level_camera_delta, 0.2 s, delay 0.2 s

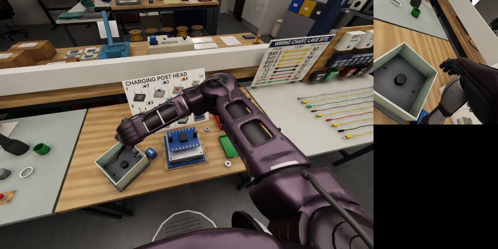R -236 492 271, 2 100 1, -79 1 62, 81, tips 13 -23 96, 18 101 97, 3 102 98, -11 102 95, -24 98 77. Base. Head -13 52. Camera 642, 0 78 62, 100 0 0

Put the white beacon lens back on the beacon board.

R435553480499489502500t500501500i500500500m500500500r500501500l500500499 B500500500
